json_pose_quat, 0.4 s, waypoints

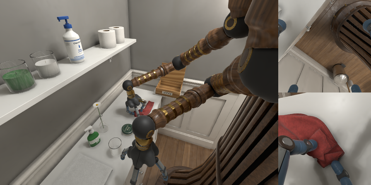R 580 -234 12, -17 -15 -97, 75 63 -23, 50, tips 0 -34 179, 145 0 159, 0 35 179, -146 0 158. L 329 217 143, 0 0 -100, 0 -100 0, 195, tips 0 110 179, 110 0 179, 0 -110 179, -110 0 179. Base. Camera 212 499 789, 35 -74 -58, -91 -42 -1
{"right": {"position": [0.580, -0.234, 0.012], "rotation": [0.047, -0.420, -0.900, 0.104], "gripper": 0.050, "thumb": [0.000, -0.034, 0.179], "index": [0.145, 0.000, 0.159], "middle": [0.000, 0.035, 0.179], "ring": [-0.146, 0.000, 0.158]}, "left": {"position": [0.329, 0.217, 0.143], "rotation": [0.001, -1.000, 0.000, 0.001], "gripper": 0.195, "thumb": [0.000, 0.110, 0.179], "index": [0.110, 0.000, 0.179], "middle": [0.000, -0.110, 0.179], "ring": [-0.110, 0.000, 0.179]}, "base": [0.000, 0.000, 0.000]}

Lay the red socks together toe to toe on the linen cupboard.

{"right": {"position": [0.579, -0.234, 0.012], "index": [0.147, 0.000, 0.158], "ring": [-0.146, 0.000, 0.157]}, "left": {"rotation": [0.000, -1.000, 0.000, 0.000]}}
